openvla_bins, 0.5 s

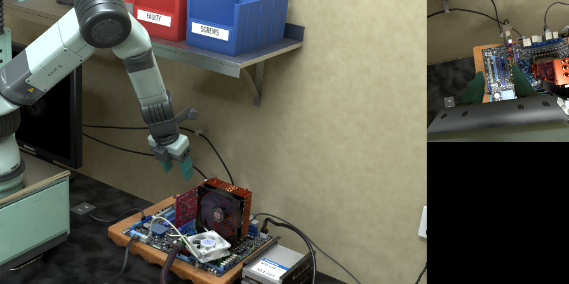R -91 71 1818, 18 69 70, 81 30 -50, 55. Camera 961, 7 -92 -39

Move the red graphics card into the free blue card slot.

154 134 128 124 128 128 131
